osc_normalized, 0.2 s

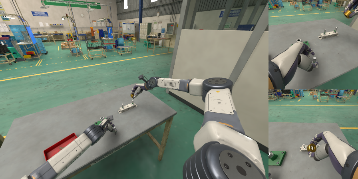R 618 -507 187, 26 51 -82, 89 -45 0, 28, tips 15 24 124, 23 68 125, 6 68 125, -10 43 56, -22 42 50. L 548 -272 67, -12 -58 -80, -98 21 0, 18, tips 15 -24 124, 15 -70 125, 6 -43 74, -10 -40 65, -21 -39 59. Base. Camera 117 -61 645, 63 -58 -52, -67 -74 0

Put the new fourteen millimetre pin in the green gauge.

[0.000, 0.000, 0.000, 0.000, 0.000, 0.000, 0.71, 0.000, 0.000, 0.000, 0.000, 0.000, 0.000, 0.000, 0.000, 0.000, 0.000, 0.000, 0.000, 0.000, 0.000, 0.000, -0.003, -0.002, -0.027, 0.000, 0.000, 0.000, 0.81, 0.006, -0.022, -0.001, 0.006, 0.016, -0.001, 0.000, 0.000, -0.004, 0.000, 0.000, -0.001, 0.000, -0.006, -0.007, 0.000, 0.000, 0.000]
